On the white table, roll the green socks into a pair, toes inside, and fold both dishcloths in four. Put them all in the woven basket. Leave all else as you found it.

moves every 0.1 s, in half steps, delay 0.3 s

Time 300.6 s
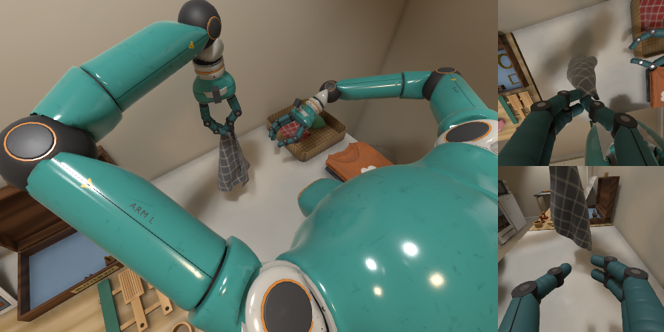C552 R514643391422541452447500585027t500477646i512522647m488522646e630606398 L478597359500600500593500537000t500508645i512497646m488497647e439547295

L500504500500430500500
L500504500500430500500
L500506500499428502500
L500510500500428500500e508486496
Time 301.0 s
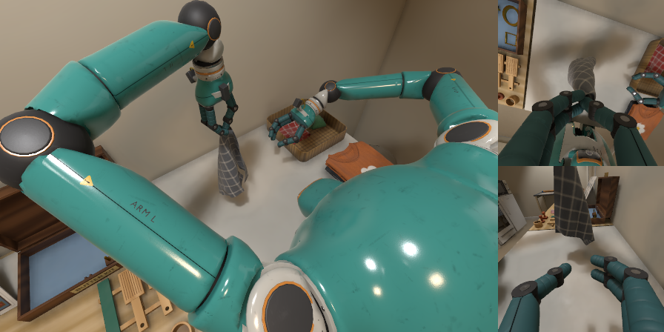C552 R514643391423541452447500585027t500477646i512522647m488522646e630606398 L478598359500600500560500580000t500508645i512497646m488497647e440544294

L500510500500430500500e508486496
L500508500500440500500e507488495
L500508500500452500500
L500502500500474500500
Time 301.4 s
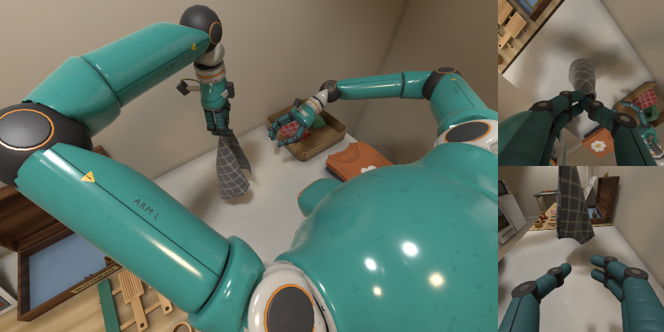C552 R514643391422541452447500585027t500477646i512522647m488522646e630606398 L478600359500600500510500599000t500507645i512497646m488497647e442541293

hold
L500500500500498500500
hold
hold
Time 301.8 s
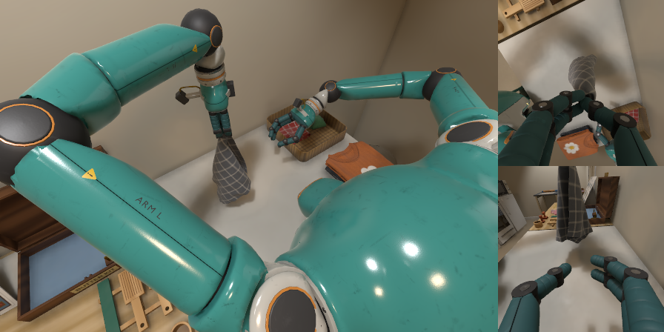C552 R514644391423541452447500585027t500477646i512522647m488522646e630606398 L478601359500600500488500599000t500507645i512497646m488497647e443540293

hold
hold
hold
hold
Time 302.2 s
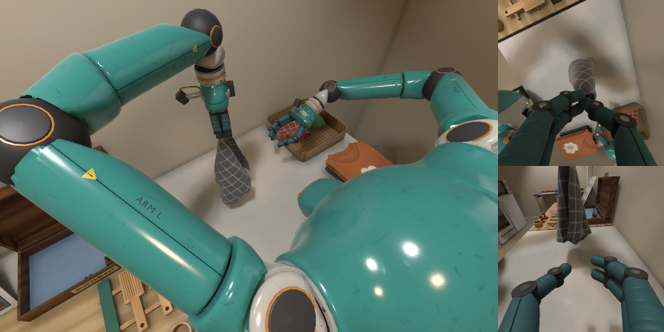C552 R514643391423541452447500585027t500477646i512522647m488522646e630606398 L478601359500600500487500599000t500507645i512497646m488497647e443540293

hold
hold
hold
hold
